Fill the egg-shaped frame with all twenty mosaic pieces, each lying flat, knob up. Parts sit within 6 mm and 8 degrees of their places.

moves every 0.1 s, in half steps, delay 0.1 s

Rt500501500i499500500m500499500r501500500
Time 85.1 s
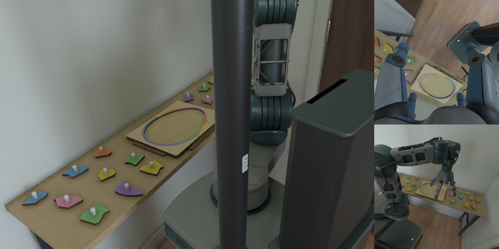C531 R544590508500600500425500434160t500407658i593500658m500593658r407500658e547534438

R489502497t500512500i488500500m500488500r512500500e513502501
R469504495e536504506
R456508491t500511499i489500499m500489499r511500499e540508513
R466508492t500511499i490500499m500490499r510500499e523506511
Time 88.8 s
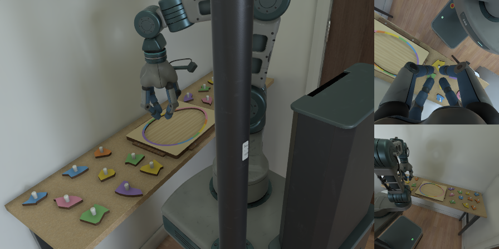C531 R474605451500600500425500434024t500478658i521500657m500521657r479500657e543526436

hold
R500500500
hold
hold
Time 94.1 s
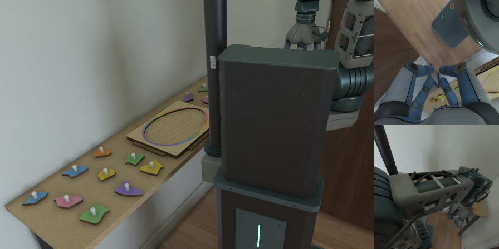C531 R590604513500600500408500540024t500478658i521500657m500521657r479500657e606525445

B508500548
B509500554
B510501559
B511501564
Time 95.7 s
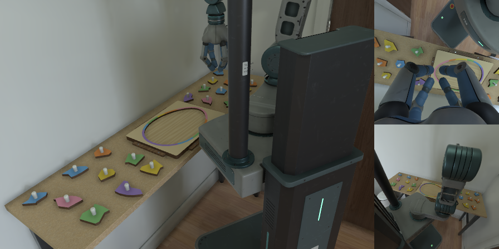C531 R515605530500600500410500456024t500478658i521500657m500521657r479500657e576525499

B512501574
B512501570
B512501565
B511501560
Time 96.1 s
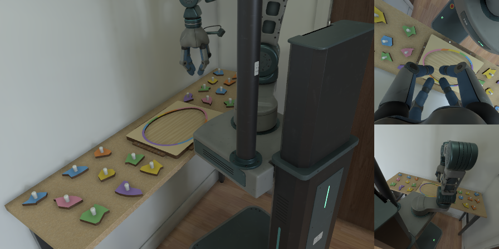C531 R496604523500600500423500437024t500478658i521500657m500521657r479500657e562525507

B509501555
B508501549
B507501543
B506501536
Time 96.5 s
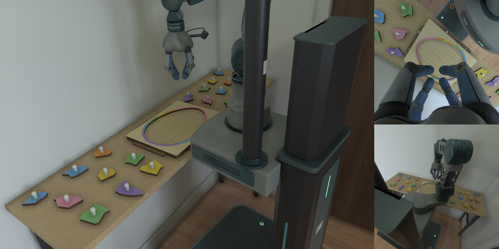C531 R483604516500600500434500425024t500478658i521500657m500521657r479500657e552525511

B505501530
R501500501 B504501523
B503501517
B502501509
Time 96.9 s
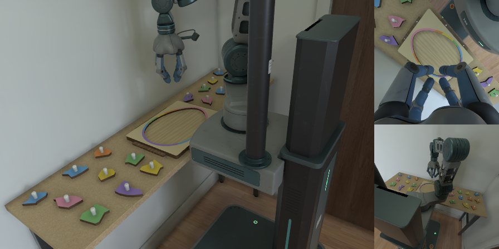C531 R477605511500600500441500419024t500478658i521500657m500521657r479500657e547525512

hold
hold
R502508513500506500500 B500500500
R503518528500514500500
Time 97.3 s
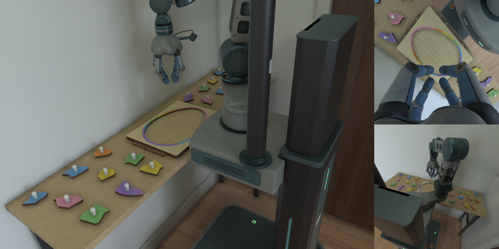C531 R476605511500600500441500419024t500478658i521500657m500521657r479500657e546525512

R510536554500526500500
R515550577500538500500
R518564600500548500500
R518572614501554501500
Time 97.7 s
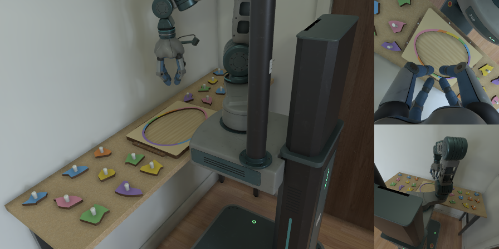C531 R478613524501600499425500434024t500478658i521500657m500521657r479500657e543524511

R520576618501558501500
R520576618503558500500
R520578618503558500500
R518574617503558500500
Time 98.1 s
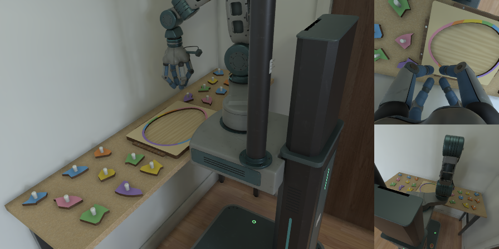C531 R482630549501600499405500470024t500478658i521500657m500521657r479500657e531525519

R517562607501552501500
R515548592504544501500
R511536566504532501500
R505526541503520500500
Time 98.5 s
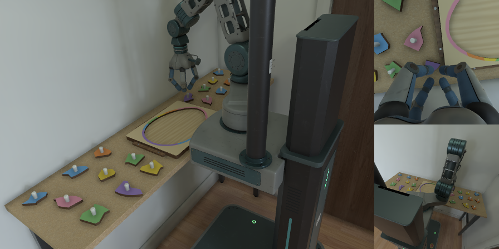C531 R486641568500600499400500503024t500478658i521500657m500521657r479500657e525530530

R500518520501510501500
R500512506
hold
hold
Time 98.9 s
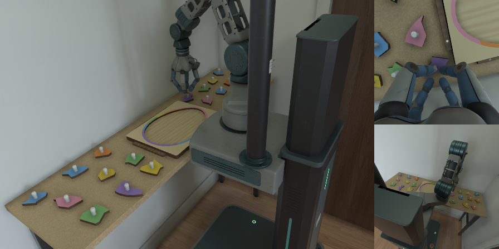C531 R486646574500600500401500512024t500478658i521500657m500521657r479500657e522532534

R497500500
hold
hold
hold
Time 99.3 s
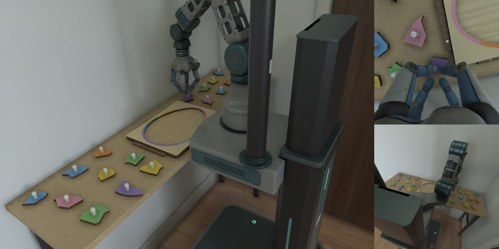C531 R486646574500600500401500512024t500478658i521500657m500521657r479500657e522532534

R506504500
R511510500
R510516501
R503520500
R500522500
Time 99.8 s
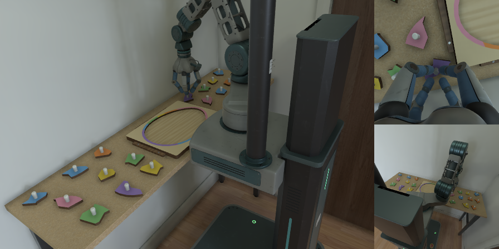C531 R488648574500600500401500512024t500478658i521500657m500521657r479500657e522533536

R500520500t500505500i495500500m500495500r505500500
R500514500
R500508500t500506500i495500500m500495500r505500500
Rt500506500i495500500m500495500r505500500
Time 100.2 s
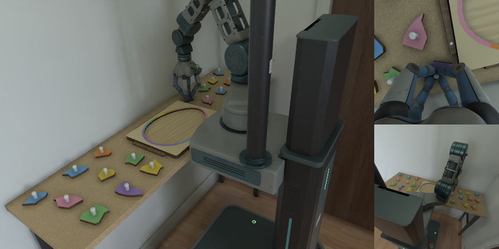C531 R488652574500600500401500512016t500482658i518500657m500518657r482500657e520534537

Rt500506500i495500500m500495500r505500500
R500500500t500506500i495500500m500495500r505500500
Rt500502499i498500499m500497499r502500499
Rt500505497i493500496m500493496r507500496
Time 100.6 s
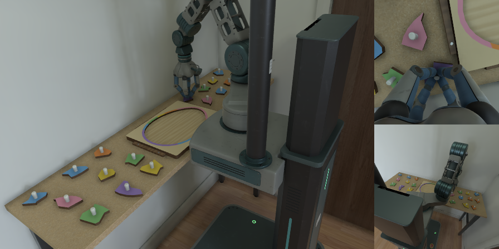C531 R488652574500600500401500512009t500487659i514500658m500515659r486500658e521534537

Rt500508495i489500493m500488493r511500493
R500498500t500509495i488500493m500487492r512500493
R500484500
R499470499
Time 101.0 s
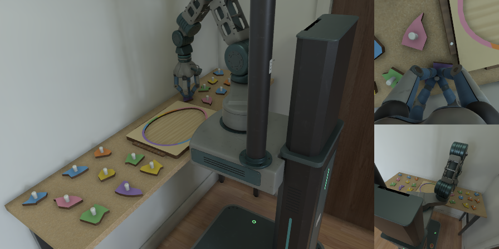C531 R488652574500600500401500512007t500488657i513500657m500514657r487500657e521533537

R494458489500498500500t500507496m500488494e521486475
R488454475500494500500e522484468
R479454452500488500500
R469462429500482500500
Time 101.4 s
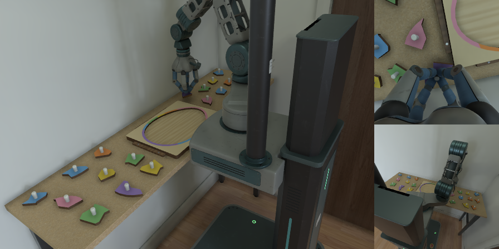C531 R486643570499600500400499509007t500488657i513500657m500514657r487500657e525530530

R460476409499478499500
R457490398499476499500
R455498394500474500500
R454500392500474500500
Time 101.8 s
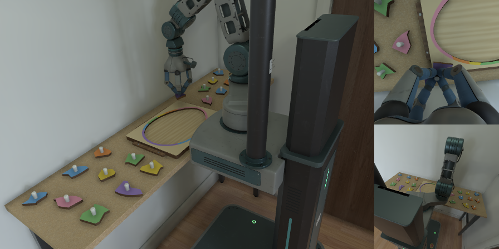C531 R478639550500600500400500492007t500488657i513500657m500514657r487500657e524526520

R454500392499474499500
R452500394499474499500
R454500392499474501500
R454500392499474501500
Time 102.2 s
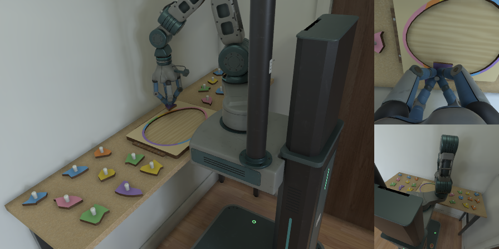C531 R468639527500600501404500473007t500488657i513500657m500514657r487500657e519525514

R454498392499472499500
R454500395499474499500
R458508405499476501500
R464516419499480501500
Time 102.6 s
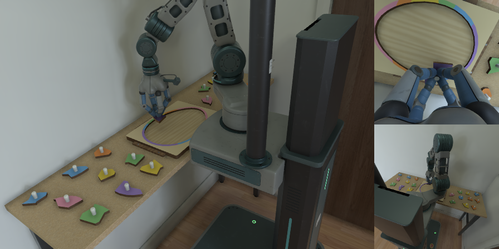C531 R458639505500600501411500455007t500488657i513500657m500514657r487500657e510526508

R475524443500486500500
R484530465500492500500
R494528483e477514492
R500522494499498501500
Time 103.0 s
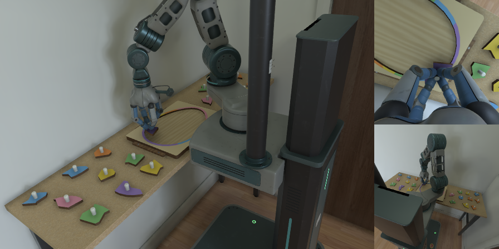C531 R453644494500600501415501447007t500488657i513500657m500514657r487500657e501528504

R501514501
R499508501
hold
hold
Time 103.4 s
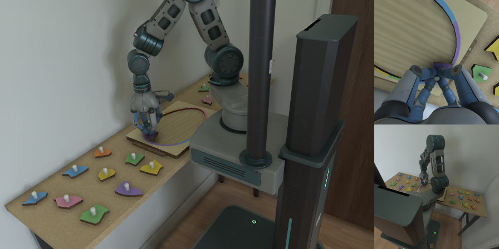C531 R453647493500600501415500447007t500488657i513500657m500514657r487500657e500529504

hold
hold
R501500501500502500500
R503502503500504500500
hold
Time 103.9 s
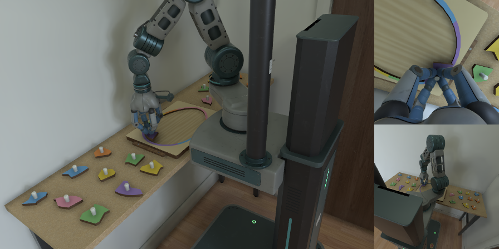C531 R453647494500600500415500448007t500488657i513500657m500514657r487500657e501529504

R501504501
R500502500
hold
hold
R503500500
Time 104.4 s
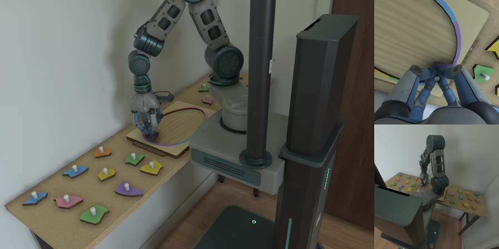C531 R453648494500600500414500448007t500488657i513500657m500514657r487500657e500529504

R504502501500502500500
R501504501
R500508500
R500510500
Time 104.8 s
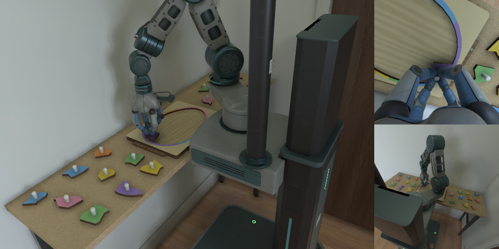C531 R454649494500600500414500449007t500488657i513500657m500514657r487500657e500529504

R501510501
R500508500
R499504499
R496502499
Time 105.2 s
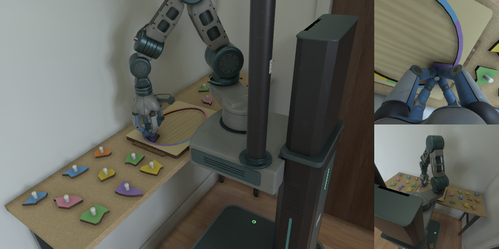C531 R454650494500600500414500449007t500488657i513500657m500514657r487500657e498530504

R496502499t500506497i492501496m500491495r508501496
Rt500502499i497500499m500497499r503500499
R499500499t500499500i501500500m500501500r499500500
Rt500497500i503500500m500503500r497500500
Rt500495500i505500500m500505500r495500500
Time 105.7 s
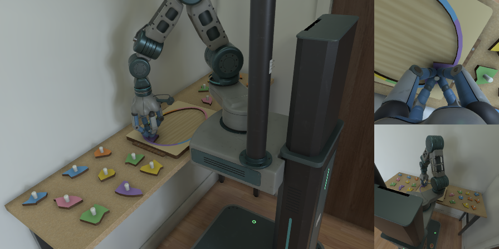C531 R453650494500600500414500449010t500486658i515500657m500515657r486500657e498530504

Rt500492500i508500500m500508500r492500500
Rt500491500i506500500m500506500r495500500
Rt500494500m500503500
Rt500499500
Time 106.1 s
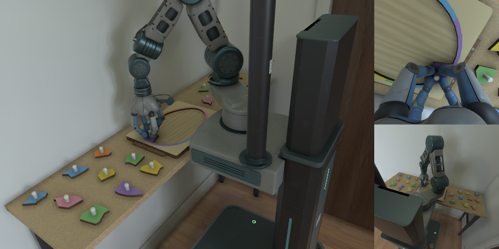C531 R453650494500600500414500449024t500479657i521500657m500521657r479500657e498530504

Rt500502500
hold
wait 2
R500482500
R500464497
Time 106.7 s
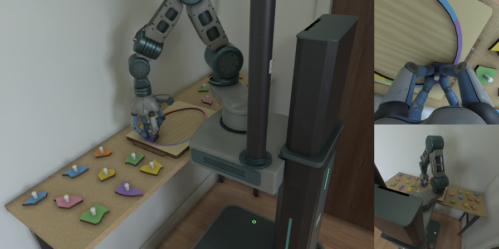C531 R453650494500600500414500449025t500479657i522500657m500522657r479500657e499529504

R498456490
R497460475
R492466451499502499500
R488472428499504499500
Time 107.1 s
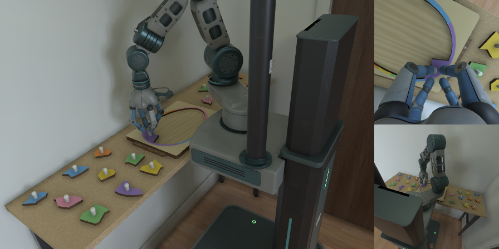C531 R452641490499600500414500449024t500479657i522500657m500522657r479500657e503527504

R485484408500504500500
R483496396500504500500
R485502391500504500500
R485500391500506500500
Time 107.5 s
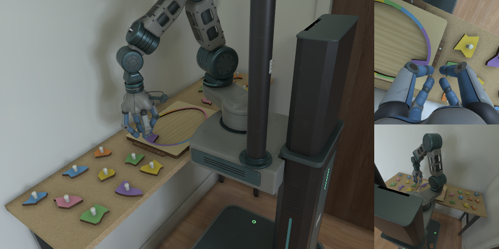C531 R449639470500600500412500452024t500479657i522500657m500522657r479500657e497528495

R485500391
R485500391500504500500
R485500391499504501500
R485502394497506500500
